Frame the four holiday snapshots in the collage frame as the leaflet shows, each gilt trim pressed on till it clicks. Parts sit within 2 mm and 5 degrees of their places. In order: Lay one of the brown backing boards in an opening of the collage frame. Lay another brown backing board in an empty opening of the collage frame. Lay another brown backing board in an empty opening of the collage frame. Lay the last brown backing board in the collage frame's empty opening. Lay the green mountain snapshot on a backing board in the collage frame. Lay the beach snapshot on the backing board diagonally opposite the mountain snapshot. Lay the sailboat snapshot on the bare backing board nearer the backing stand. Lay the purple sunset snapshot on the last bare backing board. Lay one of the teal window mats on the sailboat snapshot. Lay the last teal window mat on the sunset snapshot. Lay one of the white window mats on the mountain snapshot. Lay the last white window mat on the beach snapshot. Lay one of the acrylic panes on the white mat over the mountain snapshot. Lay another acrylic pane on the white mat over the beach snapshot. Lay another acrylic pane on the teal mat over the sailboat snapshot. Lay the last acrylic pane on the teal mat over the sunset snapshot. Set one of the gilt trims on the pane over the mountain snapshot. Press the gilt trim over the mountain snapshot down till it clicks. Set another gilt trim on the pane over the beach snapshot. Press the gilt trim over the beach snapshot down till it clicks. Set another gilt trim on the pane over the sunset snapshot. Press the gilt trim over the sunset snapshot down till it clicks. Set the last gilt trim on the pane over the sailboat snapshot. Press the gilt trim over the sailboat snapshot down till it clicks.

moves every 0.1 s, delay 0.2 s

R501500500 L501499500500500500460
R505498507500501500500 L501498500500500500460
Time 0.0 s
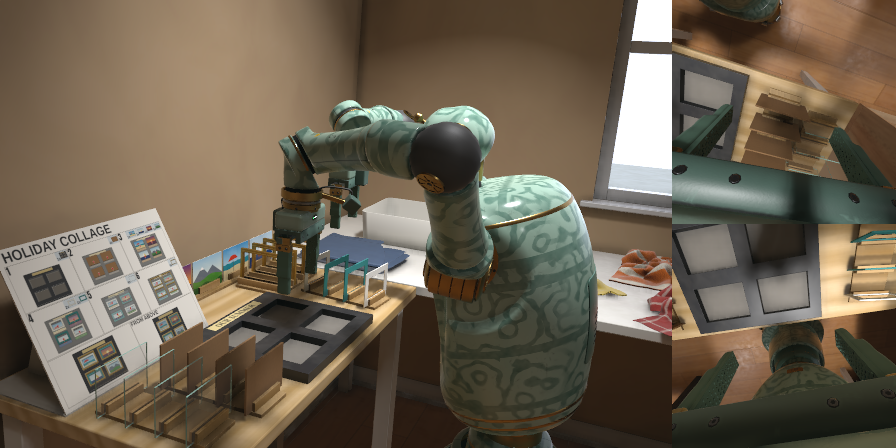C514 R512586599500600500534501594110e545538662 L492593514500600501466501406110e539528459

R512496518500504500500 L500496500500500500460
R520497529500506500500 L500495500500500500460
R526502538500507500500 L501497500500500500465
R529506543500508500500 L501499500
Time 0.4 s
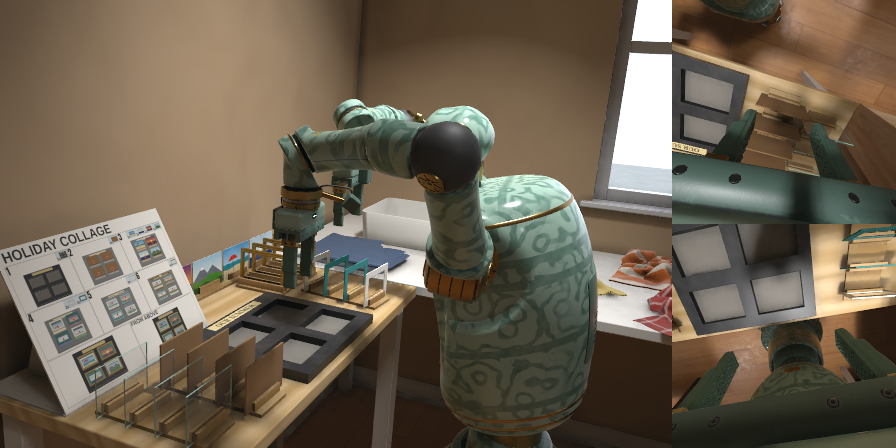C514 R515585603499600500537501593110e547538665 L492592514501600501466501406047e540528460

R530507544500509499500
R530506544501509499500
R530506544501509499500
R530506544501509499500
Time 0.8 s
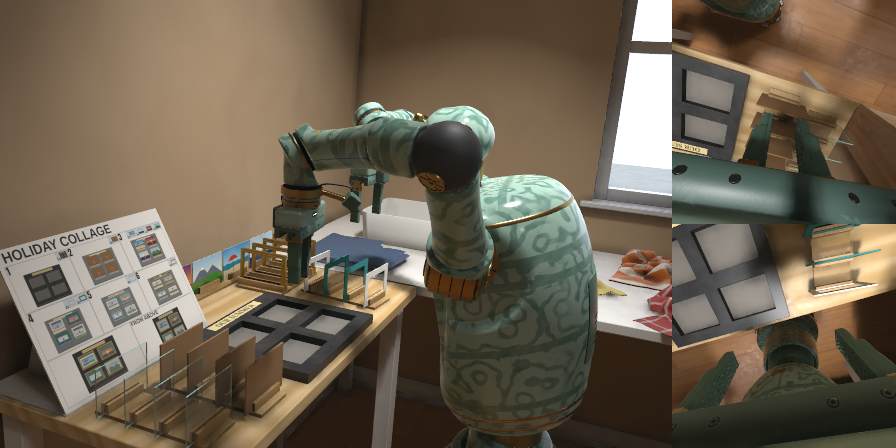C514 R527587621499600499548501588110e560542681 L492591514501600501466501406026e540528460

R530507544500509499500
R530507544500509499500
R530507544501509500500
R530506544501509500500
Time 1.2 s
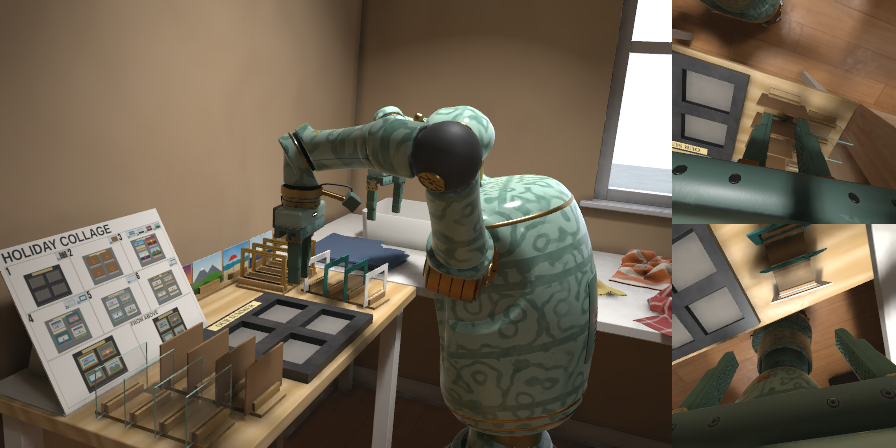C514 R539590639500600499559501581110e579549695 L492591514501600501466501406026e540528460

R530506544501509499500
R530506544501509499500
R529507544501508499500
R526506539501507499500
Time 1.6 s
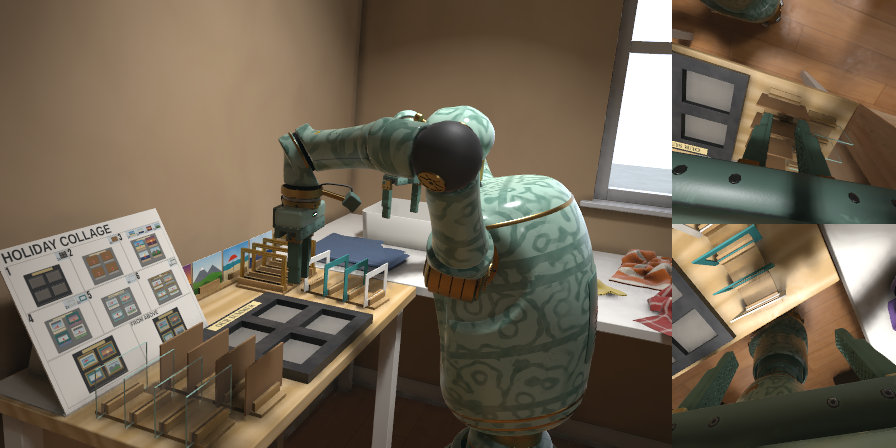C514 R551593657499600499569501572110e601560702 L492591514501600501466501406026e540528460

R521505532501506499500
R514503520501505499500
hold
hold
